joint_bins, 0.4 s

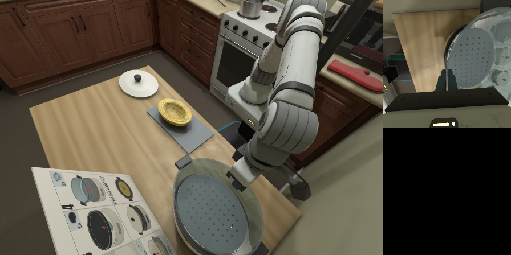R joints -34 32 69 -3 75 120, 591 341 1060, 8 0 -100, 99 7 8, 4. Torso joints 427. Base. Camera 808 390 1499, -39 -47 -79, -82 57 7

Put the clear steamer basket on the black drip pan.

128 129 128 128 127 128 0 128 128 128 128
